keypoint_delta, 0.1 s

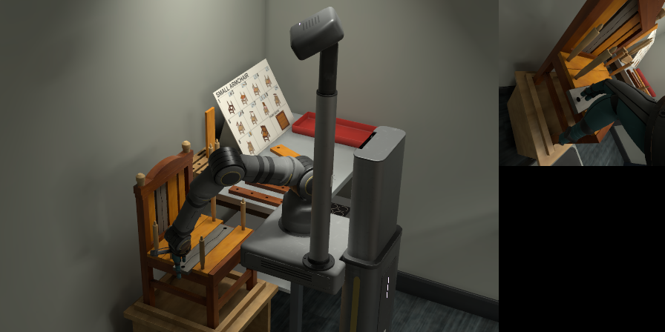R -219 1504 2117, 3 100 1, -1 -1 100, 78, tips 13 -7 104, 18 84 105, 3 84 106. Base. Camera 1782, 0 47 88, 100 0 0

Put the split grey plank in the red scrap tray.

R490502502538501519493496504t500506501i500497501m500499500
